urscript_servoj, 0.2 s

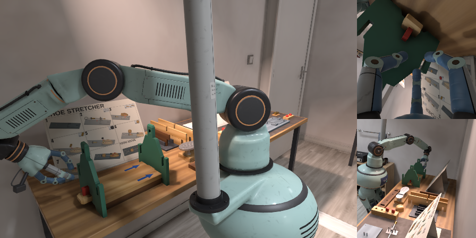R joints -55 67 48 -27 100 55, 371 389 118, -1 -70 -72, 99 7 -9, 35, tips 0 -27 147, 22 13 146, -21 13 146. Torso joints 299. Base. Camera -367 546 510, 72 -63 -30, -66 -75 -1
servoj([-0.9602, 1.1764, 0.8398, -0.4769, 1.7474, 0.9639])
rq_move(192)
set_thumb([0.000, -0.027, 0.147])
set_index([0.022, 0.013, 0.146])
set_middle([-0.021, 0.013, 0.146])
set_torso([0.299])
set_base([0.000, 0.000, 0.0000])

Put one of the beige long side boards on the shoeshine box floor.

servoj([-0.8808, 1.1130, 0.8265, -0.4773, 1.7143, 0.7117])
rq_move(190)
set_index([0.023, 0.013, 0.147])
set_middle([-0.023, 0.013, 0.147])
set_base([0.000, 0.000, -0.0002])
